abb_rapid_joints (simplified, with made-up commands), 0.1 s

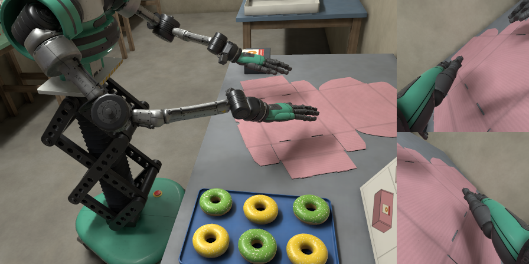R joints 43 21 -35 65 54 -36 -22, 667 -114 837, 27 17 -95, 80 51 32, 28, tips 56 104 74, 26 140 101, 5 153 102, -18 145 97, -39 122 87. L joints 37 35 -50 98 2 -60 59, 591 148 866, 30 1 -95, -95 -5 -30, 27, tips 55 -104 74, 26 -140 101, 4 -153 102, -18 -145 97, -39 -121 88. Torso joints 295. Base. Camera 625 -989 1442, -21 80 -56, 98 19 -10
T_ROB_R: MoveAbsJ [42.6,20.7,-35.5,64.6,53.6,-36.0,-21.5], v10, fine, tool0;
T_ROB_R: g_MoveTo 28.0;
T_ROB_R: Set_thumb [56.1,103.8,74.3];
T_ROB_R: Set_index [26.3,140.3,101.0];
T_ROB_R: Set_middle [4.5,153.5,101.7];
T_ROB_R: Set_ring [-17.5,145.2,97.2];
T_ROB_R: Set_little [-39.2,121.7,87.0];
T_ROB_L: MoveAbsJ [36.6,35.2,-49.6,98.4,2.2,-59.7,58.8], v10, fine, tool0;
T_ROB_L: g_MoveTo 27.2;
T_ROB_L: Set_thumb [55.3,-104.2,74.2];
T_ROB_L: Set_index [26.2,-139.8,101.5];
T_ROB_L: Set_middle [3.8,-153.0,101.6];
T_ROB_L: Set_ring [-17.7,-145.0,97.3];
T_ROB_L: Set_little [-39.3,-120.9,87.9];
Set_torso [294.7];
Set_base [0.0,0.0,0.0];

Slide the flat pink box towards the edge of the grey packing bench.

T_ROB_R: MoveAbsJ [42.6,20.4,-35.4,63.8,54.5,-34.6,-23.0], v50, fine, tool0;
T_ROB_R: g_MoveTo 28.5;
T_ROB_R: Set_thumb [55.9,104.1,74.5];
T_ROB_R: Set_index [26.2,142.5,98.0];
T_ROB_R: Set_little [-39.5,123.5,84.6];
T_ROB_L: MoveAbsJ [35.6,31.6,-50.4,91.8,-4.2,-54.4,61.8], v300, fine, tool0;
T_ROB_L: g_MoveTo 27.7;
T_ROB_L: Set_thumb [55.7,-103.9,73.8];
T_ROB_L: Set_index [27.1,-142.5,98.0];
T_ROB_L: Set_ring [-17.6,-145.1,97.3];
T_ROB_L: Set_little [-39.7,-123.1,84.7];
